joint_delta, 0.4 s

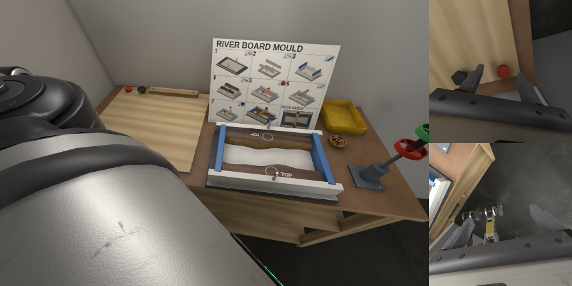R joints -27 126 32 117 -61 76 -138, 371 -281 261, 0 0 -100, 0 -100 0, 110. L joints 85 139 -110 92 -86 67 -129, 4 641 65, 1 -1 -100, -99 -15 -1, 64. Torso joints 421. Base. Head 45 52. Camera 93 54 487, 43 44 -79, 71 -70 0

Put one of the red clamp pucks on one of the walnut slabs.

R500500500500500500500500 L515498496461501508463500 B500500500
